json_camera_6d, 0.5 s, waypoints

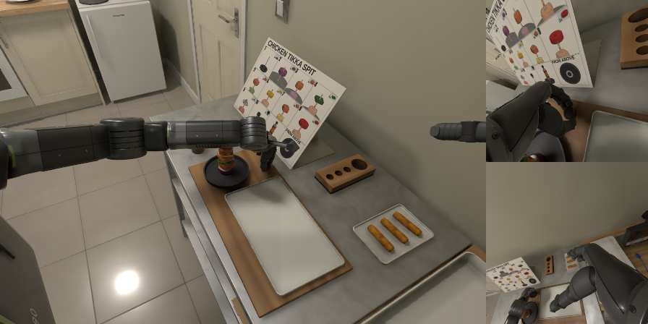R 237 -18 270, -27 -14 95, 95 15 29, 96, tips 15 -12 123, 21 106 124, 4 106 125, -13 107 122, -28 104 102. L 74 5 906, -1 71 70, -37 65 -67, 24, tips 15 -26 124, 24 -65 125, 6 -65 125, -10 -40 62, -21 -40 56. Camera 675, 2 -72 -70
{"right": {"position": [0.237, -0.018, 0.270], "rotation": [0.177, -0.980, -0.089, 0.947, 0.145, 0.286], "gripper": 0.096, "thumb": [0.015, -0.012, 0.123], "index": [0.021, 0.106, 0.124], "middle": [0.004, 0.106, 0.125], "ring": [-0.013, 0.107, 0.122], "little": [-0.028, 0.104, 0.102]}, "left": {"position": [0.074, 0.005, 0.906], "rotation": [0.930, 0.265, -0.254, -0.367, 0.649, -0.666], "gripper": 0.024, "thumb": [0.015, -0.026, 0.124], "index": [0.024, -0.065, 0.125], "middle": [0.006, -0.065, 0.125], "ring": [-0.010, -0.040, 0.062], "little": [-0.021, -0.040, 0.056]}}

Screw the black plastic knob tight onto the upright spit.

{"right": {"position": [0.237, -0.018, 0.270], "rotation": [0.176, -0.980, -0.090, 0.948, 0.144, 0.285], "gripper": 0.096, "thumb": [0.015, -0.012, 0.123], "index": [0.021, 0.106, 0.124], "middle": [0.004, 0.106, 0.125], "ring": [-0.013, 0.107, 0.122], "little": [-0.028, 0.104, 0.102]}, "left": {"position": [0.073, -0.005, 0.896], "rotation": [0.932, 0.263, -0.250, -0.363, 0.650, -0.668], "gripper": 0.008, "thumb": [0.016, -0.038, 0.121], "index": [0.023, -0.059, 0.124], "middle": [0.006, -0.061, 0.123], "ring": [-0.010, -0.041, 0.057], "little": [-0.021, -0.041, 0.052]}}
